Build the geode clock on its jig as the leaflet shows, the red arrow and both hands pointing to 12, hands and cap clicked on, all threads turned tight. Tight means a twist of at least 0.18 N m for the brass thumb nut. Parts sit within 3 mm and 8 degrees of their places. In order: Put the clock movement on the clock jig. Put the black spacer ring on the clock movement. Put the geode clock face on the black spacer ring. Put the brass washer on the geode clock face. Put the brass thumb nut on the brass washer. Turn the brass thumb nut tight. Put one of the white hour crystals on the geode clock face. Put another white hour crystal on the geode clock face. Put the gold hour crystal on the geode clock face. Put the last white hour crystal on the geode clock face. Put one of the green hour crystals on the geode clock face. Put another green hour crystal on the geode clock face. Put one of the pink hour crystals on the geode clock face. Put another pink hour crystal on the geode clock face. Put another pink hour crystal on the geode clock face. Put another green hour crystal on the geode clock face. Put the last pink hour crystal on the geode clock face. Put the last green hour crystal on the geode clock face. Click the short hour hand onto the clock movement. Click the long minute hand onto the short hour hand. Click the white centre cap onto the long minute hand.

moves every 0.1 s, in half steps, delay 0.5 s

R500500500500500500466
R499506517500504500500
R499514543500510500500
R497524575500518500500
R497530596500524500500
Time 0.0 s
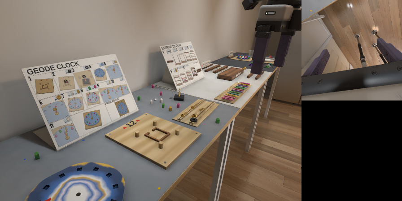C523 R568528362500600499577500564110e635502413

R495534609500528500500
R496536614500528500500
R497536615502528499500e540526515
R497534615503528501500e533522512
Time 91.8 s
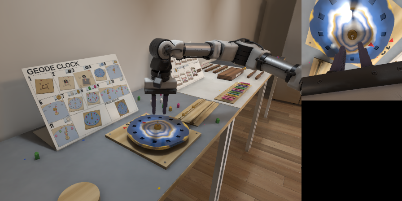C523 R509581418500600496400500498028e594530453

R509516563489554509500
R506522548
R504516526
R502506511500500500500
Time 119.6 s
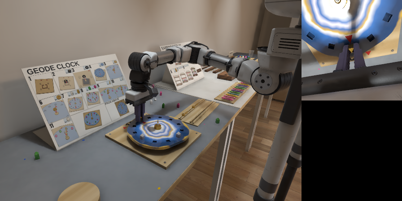C523 R491596425500600500439500421011e552538493

hold
hold
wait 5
R500472504
R501446513500502500506
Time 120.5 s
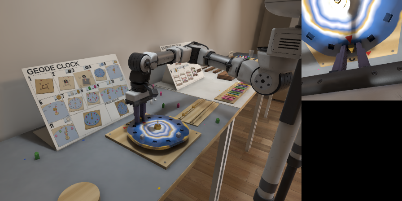C523 R491597425500600500439500421022e552539493

R508442547500508500500
R513460581500514500500
R516480605500522500500
R517492610500528500500e567504543
R518498612502530499500e568508540
R516500613502530499500
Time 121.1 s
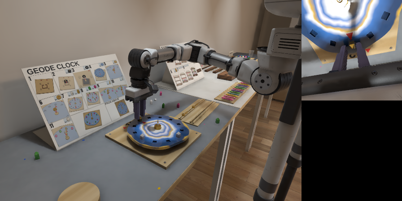C523 R491591426500600500439500421022e553536493

R516502613500530500500
R517504610500530500500
R517508610500530500500
R517514610500528500500
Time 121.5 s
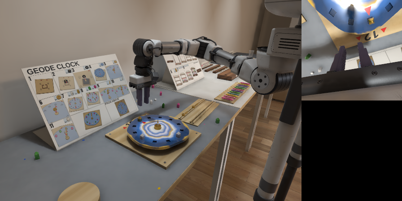C523 R494586445500600500428499430028e565534501

R516528605500522500500
R514540595502514499500
R509548567
R504546537
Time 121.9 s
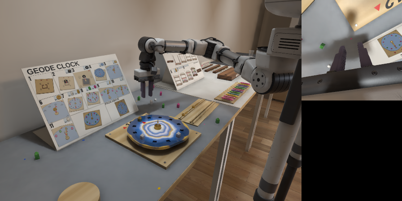C523 R497586468500600500415500447028e578535507

R501530513
hold
hold
hold
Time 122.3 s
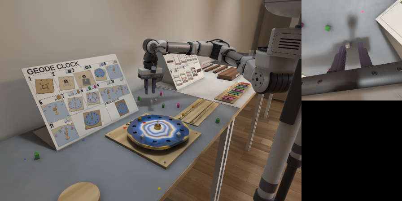C523 R500591489500600500408500461028e588538511

R503516498500504500500
R505530497500506500500
R505538497
R503532498
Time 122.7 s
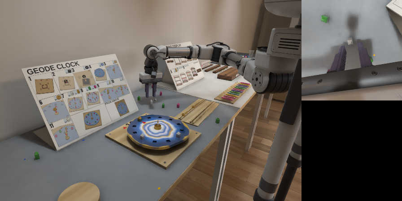C523 R501598493500600500408500461028e589541511

R502522499
R500512500
R500506500
hold
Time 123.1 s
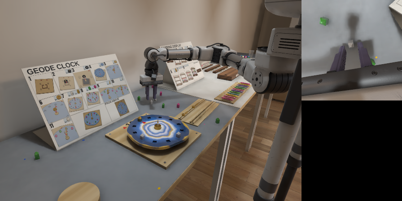C523 R501602493500600500407500463028e590542512

hold
R500500500500500500472
hold
hold
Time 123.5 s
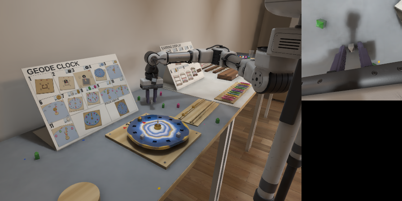C523 R501606493500600500407500464028e590544512

hold
hold
hold
hold
hold
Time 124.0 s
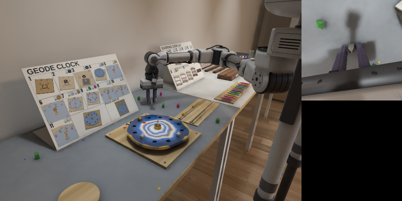C523 R502606493500600500407500464015e590544512

R503468493
R506438482e504478500
R515426453500496500500e503468498
R525436423500490500500e503472498
R532454400500478500500e501474497
R536472391500468500500e493486497
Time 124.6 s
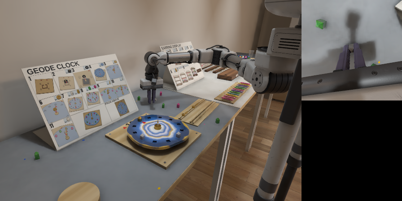C523 R502606493500600500407500464011e590544512

R537488385499462498500
R538496382499462498500
R538500382499462498500
R537502385499464498500
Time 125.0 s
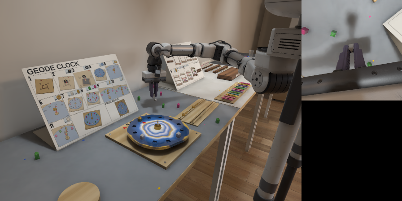C523 R505592482499600501409500459011e591539511

R537504385499466498500
R535506389498470501500
R529510407498480501500
R522514432e460506485
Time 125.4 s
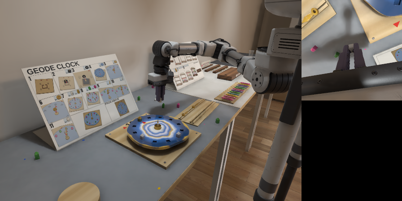C523 R513589458500600501422500438011e588536510

R511510465e475508490
R503504486
hold
R500500500
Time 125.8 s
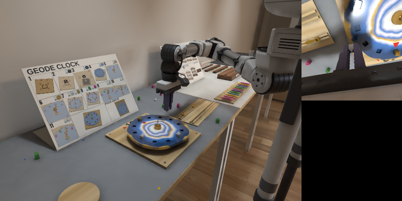C523 R520590436499600500438500422011e578535507

hold
R500504500
R502506499
R502510499
R502510499
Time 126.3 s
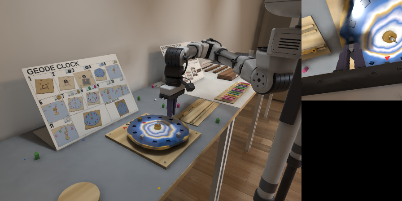C523 R522591429500600500439500421011e573535505

R500512500
R500512500
R498512501
R500512500
R500512500
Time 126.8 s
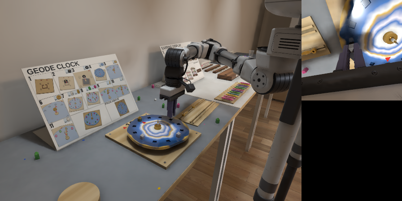C523 R523593429500600500439500421011e572536505

R500508500
R500504500
hold
hold
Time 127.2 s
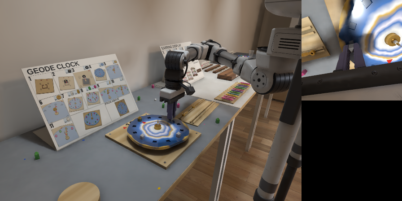C523 R523595429500600500439500421011e572537505

hold
R500502500500500500511
hold
hold
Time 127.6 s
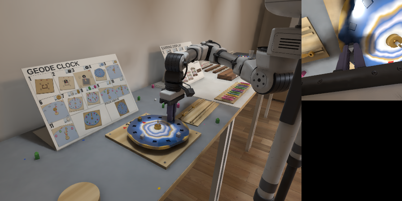C523 R523596429500600500439500421011e572537505

hold
hold
hold
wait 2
R499474503
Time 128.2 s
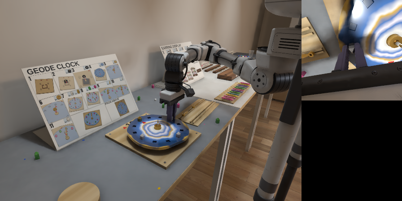C523 R523597429500600500439500421021e572538505

R499450510500500500506
R495442541500494500500
R492456574500486500500
R490476598502478499500e566514527
R492490604501472497500
R490498605501468497500
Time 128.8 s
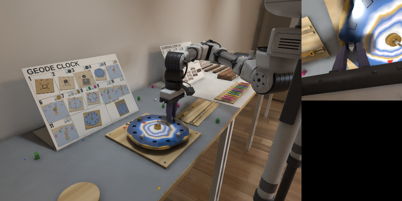C523 R522594429500600500439500421022e573537505

R490502605500468500500
R490508605500468500500
R490514605502470499500
R490528598502478499500
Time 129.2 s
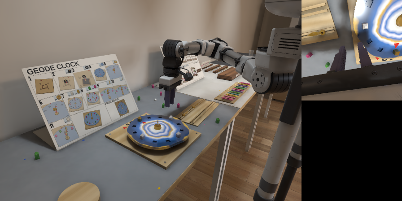C523 R521586444500600500448500414028e582535509

R490542586501486502500
R494550558501492502500
R497546530
R498528508
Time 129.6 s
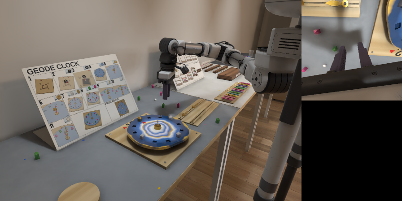C523 R519587466500600499469499405028e594540512

R499510503
hold
hold
hold
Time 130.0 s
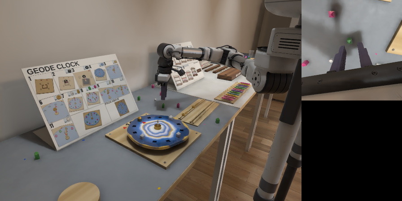C523 R517595481500600500478500403028e601545514

R500516500500498500500
R501532502500496500500e501522502
R502540503
R501534502
R501522502
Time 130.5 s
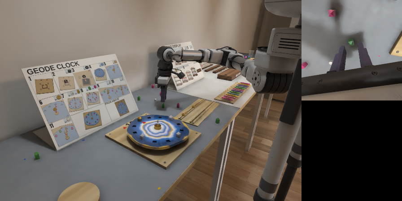C523 R517598481500600500478500403028e602547514

R500512500
hold
hold
R500500500500500500472
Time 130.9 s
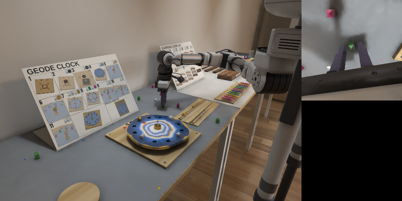C523 R517604482500600500479500402028e602551514

hold
hold
hold
hold
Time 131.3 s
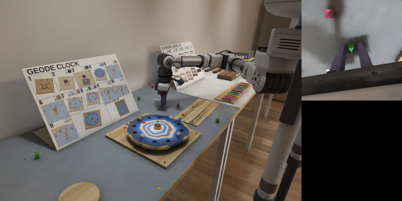C523 R517606482500600500479500402028e602551514

hold
hold
hold
R500472496
R499442487
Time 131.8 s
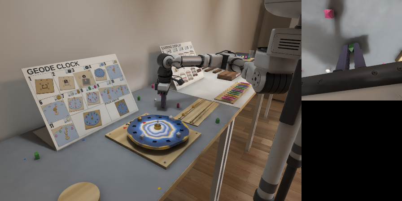C523 R517606482500600500479500402011e602551514

R495426461
R493432432500498500500
R490450408499494498500
R487468395499494498500
R485486389500494500500e427492484
R485496389500494500500
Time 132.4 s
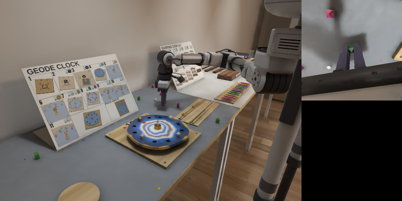C523 R517600481500600500479500402011e602549514

R487504388498494501500
R487506392498494501500
R490512412
R491514437
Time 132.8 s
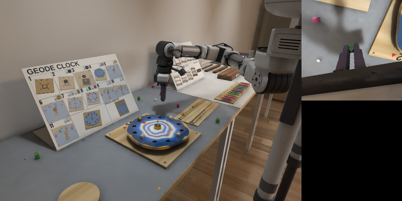C523 R515590464500600500482500402011e592542512

R496510467
hold
hold
hold
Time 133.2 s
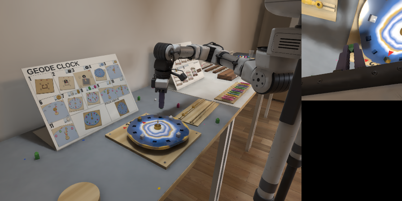C523 R513590442500600500486500401011e575540507

R498502501
R498506501
R498510501
R500512500
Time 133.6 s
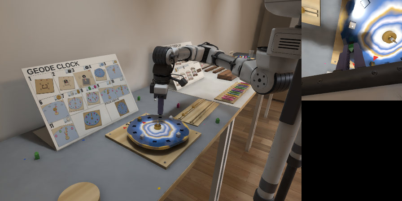C523 R512591434500600500487500401011e569540504

R500512500
R500512500
R500512500
R500512500
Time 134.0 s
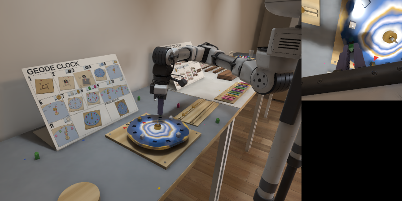C523 R512592434500600500487500401011e569541504

R500512500
R500508500
R500504500
hold
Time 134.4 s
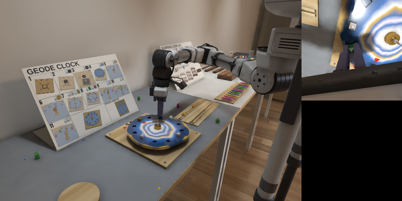C523 R511595434500600500487500401011e569542504

hold
R500502500500500500511
hold
hold
